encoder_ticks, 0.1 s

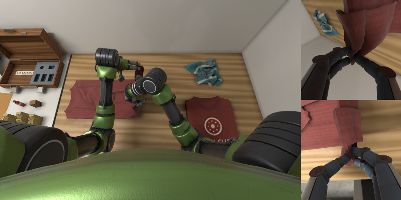R joints -40 0 131 31 -97 146, 335 72 190, 0 6 -100, -6 -100 -6, 0, tips 0 -7 144, 12 8 145, -12 8 147. L joints -8 5 120 -1 -101 -81, 542 74 191, 32 -67 -67, 25 74 -63, 2, tips 0 12 144, 12 -7 147, -12 -6 147. Torso joints 646. Base. Head 0 68. Camera 90 1 827, 37 0 -93, 0 -100 0
1595,2052,3534,2396,946,3712,0,0,-7,144,12,8,145,-12,8,147,1961,2107,3413,2038,901,1125,2,0,12,144,12,-7,147,-12,-6,147,646,0,0,2048,2047,2821

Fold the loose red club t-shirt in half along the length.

1584,2065,3533,2393,942,3725,0,0,19,128,12,-12,135,-12,-16,135,1974,2104,3426,2046,900,1122,0,0,-14,129,12,17,134,-12,17,134,646,0,0,2048,2046,2820
